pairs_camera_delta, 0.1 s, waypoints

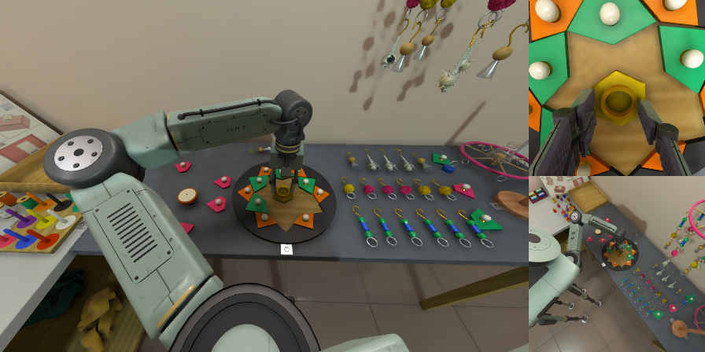R 59 32 556, 0 71 71, 99 8 -9, 47. Base. Head -13 45. Camera 462, 0 -71 -70

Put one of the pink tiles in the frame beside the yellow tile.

position x=-16 y=-8 z=-14 grip=-21 | base forward=-1 left=+0 turn_left=+0.0 | head pan=-0.3 tilt=-0.4
